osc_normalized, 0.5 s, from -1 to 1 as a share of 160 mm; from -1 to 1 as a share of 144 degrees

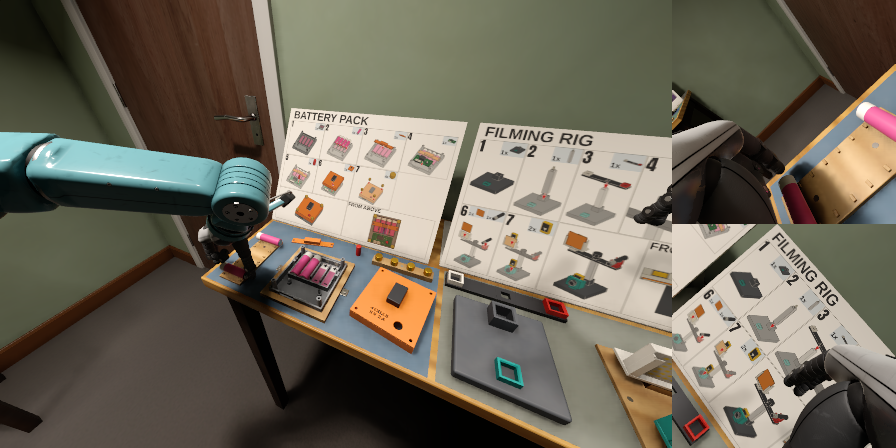R 536 -353 191, 0 0 -100, 100 0 0, 96, tips 15 -12 123, 21 106 124, 4 106 125. L 530 286 28, 0 0 -100, -23 -97 0, 53, tips 15 0 124, 15 -93 125, 7 -44 74. Base. Head 12 36. Camera 258 18 360, 80 16 -58, 20 -98 0

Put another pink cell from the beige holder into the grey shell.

[0.000, 0.000, 0.000, 0.000, 0.000, 0.000, -1.00, 0.000, 0.000, 0.000, 0.000, 0.000, 0.000, 0.000, 0.000, 0.000, -0.001, 0.000, -0.012, 0.000, 0.000, 0.000, 0.00, -0.001, -0.031, 0.000, -0.001, 0.027, 0.001, 0.000, 0.000, 0.000, 0.000, 0.000, 0.000, 0.000, 0.000]
